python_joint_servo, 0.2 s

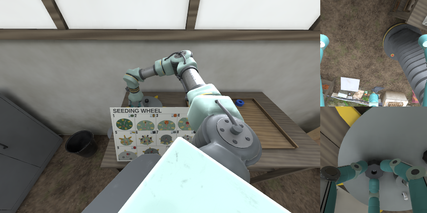R joints 93 51 -115 86 -109 80 -46, 528 -361 891, 0 0 -100, -54 -84 0, 25, tips 0 -19 147, 18 10 147, -18 11 146. L joints 117 35 -93 90 -114 129 -79, 497 190 1209, 0 0 -100, 0 -100 0, 142, tips 0 82 147, 71 -41 147, -71 -41 147. Torso joints 405. Base. Head -50 46. Camera 79 -63 1441, 44 -53 -72, -77 -64 0
right.servo_j([1.632, 0.884, -2.005, 1.504, -1.899, 1.401, -0.804])
right.gripper.move(0.025)
right.move_thumb(0.000, -0.019, 0.147)
right.move_index(0.018, 0.010, 0.147)
right.move_middle(-0.018, 0.011, 0.146)
left.servo_j([2.051, 0.610, -1.617, 1.575, -1.982, 2.248, -1.378])
left.gripper.move(0.142)
left.move_thumb(0.000, 0.082, 0.147)
left.move_index(0.071, -0.041, 0.147)
left.move_middle(-0.071, -0.041, 0.147)
torso.move(0.405)
base.move(0.000, 0.000, 0.000)
head.move(-0.873, 0.802)

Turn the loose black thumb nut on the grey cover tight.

right.servo_j([1.590, 0.899, -1.933, 1.511, -1.949, 1.445, -0.099])
right.gripper.move(0.010)
right.move_thumb(0.000, -0.011, 0.143)
right.move_index(0.006, 0.004, 0.141)
right.move_middle(-0.009, 0.003, 0.141)
left.servo_j([2.050, 0.611, -1.616, 1.576, -1.982, 2.248, -1.377])
